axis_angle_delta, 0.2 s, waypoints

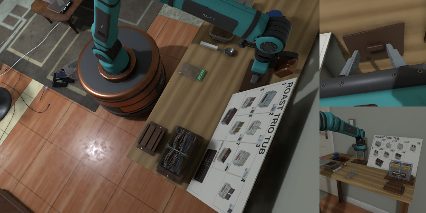R 715 501 834, 1 1 -100, -62 79 0, 63. Camera 984 97 1640, -39 1 -92, 45 87 -18

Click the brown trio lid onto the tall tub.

position: -0.1 0.1 -0.3; rotation: -0.13 0.99 -0.09 0.6
